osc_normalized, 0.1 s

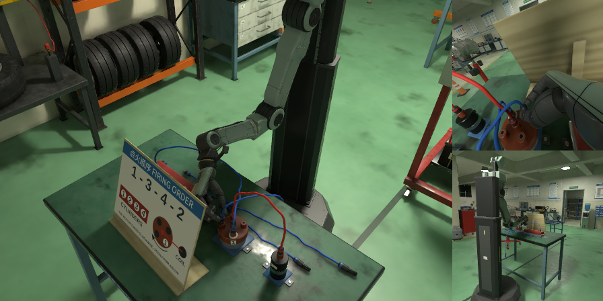R 717 -21 923, 25 72 -64, 93 -36 -5, 1, tips 20 42 148, 22 72 150, 8 54 75, -13 52 67. Base. Camera 1470 389 1920, -68 -35 -64, -45 90 -1

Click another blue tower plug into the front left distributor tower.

[0.000, 0.001, -0.008, 0.000, 0.000, 0.000, 1.00, 0.000, 0.000, 0.000, 0.000, 0.000, 0.000, 0.000, 0.000, 0.000, 0.000, 0.000, 0.000, 0.000, 0.000, 0.000]
